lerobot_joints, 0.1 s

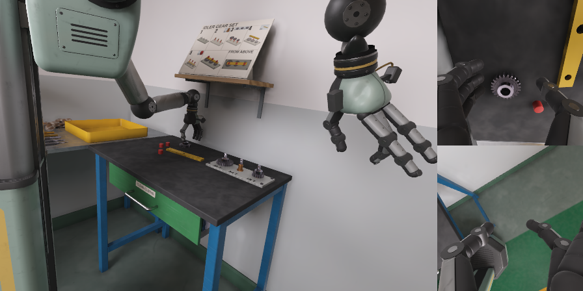R joints 119 87 -115 126 -73 -14 -138, 478 -425 1066, 42 -3 -91, -9 -100 -1, 50, tips 0 -35 145, 23 102 129, 0 33 147, -23 103 129. L joints 26 10 36 75 -28 -103 10, 544 497 851, 2 -1 -100, -94 -33 -1, 80, tips 0 50 145, 23 -47 147, 0 -48 146, -23 -47 147. Torso joints 816. Base. Camera 36 -644 1153, 51 82 -25, 86 -49 11
{"right_j1.pos": 118.5, "right_j2.pos": 87.3, "right_j3.pos": -115.0, "right_j4.pos": 126.5, "right_j5.pos": -73.4, "right_j6.pos": -14.1, "right_j7.pos": -137.6, "right_grip.pos": 39, "right_thumb_x.pos": 0.0, "right_thumb_y.pos": -34.6, "right_thumb_z.pos": 144.8, "right_index_x.pos": 23.0, "right_index_y.pos": 102.4, "right_index_z.pos": 129.3, "right_middle_x.pos": 0.0, "right_middle_y.pos": 32.6, "right_middle_z.pos": 146.8, "right_ring_x.pos": -23.0, "right_ring_y.pos": 102.8, "right_ring_z.pos": 128.8, "left_j1.pos": 25.8, "left_j2.pos": 10.4, "left_j3.pos": 36.1, "left_j4.pos": 75.4, "left_j5.pos": -28.3, "left_j6.pos": -103.2, "left_j7.pos": 9.9, "left_grip.pos": 64, "left_thumb_x.pos": 0.0, "left_thumb_y.pos": 49.9, "left_thumb_z.pos": 145.1, "left_index_x.pos": 23.0, "left_index_y.pos": -47.1, "left_index_z.pos": 146.6, "left_middle_x.pos": 0.0, "left_middle_y.pos": -47.9, "left_middle_z.pos": 146.4, "left_ring_x.pos": -23.0, "left_ring_y.pos": -47.4, "left_ring_z.pos": 146.7, "t1.pos": 815.6, "forward.pos": 0.0, "left.pos": 0.0, "turn_left.pos": 0.0}

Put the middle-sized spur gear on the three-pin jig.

{"right_j1.pos": 118.5, "right_j2.pos": 87.2, "right_j3.pos": -115.0, "right_j4.pos": 126.5, "right_j5.pos": -73.4, "right_j6.pos": -14.1, "right_j7.pos": -137.6, "right_grip.pos": 39, "right_thumb_x.pos": 0.0, "right_thumb_y.pos": -34.3, "right_thumb_z.pos": 144.8, "right_index_x.pos": 23.0, "right_index_y.pos": 103.1, "right_index_z.pos": 129.4, "right_middle_x.pos": 0.0, "right_middle_y.pos": 32.5, "right_middle_z.pos": 146.7, "right_ring_x.pos": -23.0, "right_ring_y.pos": 102.7, "right_ring_z.pos": 128.7, "left_j1.pos": 26.4, "left_j2.pos": 13.0, "left_j3.pos": 37.5, "left_j4.pos": 72.3, "left_j5.pos": -28.5, "left_j6.pos": -101.6, "left_j7.pos": 8.2, "left_grip.pos": 63, "left_thumb_x.pos": 0.0, "left_thumb_y.pos": 49.5, "left_thumb_z.pos": 145.1, "left_index_x.pos": 23.0, "left_index_y.pos": -46.7, "left_index_z.pos": 146.4, "left_middle_x.pos": 0.0, "left_middle_y.pos": -47.6, "left_middle_z.pos": 146.4, "left_ring_x.pos": -23.0, "left_ring_y.pos": -47.8, "left_ring_z.pos": 146.6, "t1.pos": 815.6, "forward.pos": 0.0, "left.pos": -0.2, "turn_left.pos": 0.0}
